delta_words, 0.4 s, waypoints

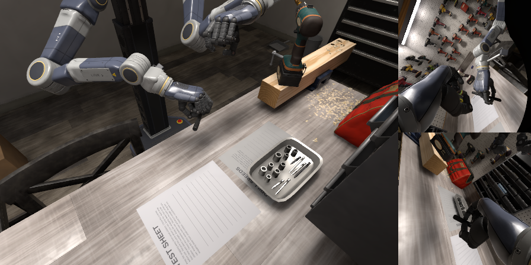R 8 445 461, 36 89 -28, 93 -37 3, 0, tips 17 37 106, 19 57 107, 6 44 65, -10 42 58, -22 41 53. L 53 274 530, -24 84 -48, 80 45 40, 17, tips 16 -24 106, 17 -70 107, 6 -43 74, -10 -40 66, -21 -39 60. Camera 573, 0 75 67, 100 0 0

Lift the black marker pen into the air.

R left 1 up 43 away 44 tipnear 10 ccw 21 tipright 6t503518488i503483488m500500500r500501499l500501499 L left 12 up 4 near 14 tipnear 5 cw 13 tipright 2t500500500i500500500m500500500r500500500l500500500
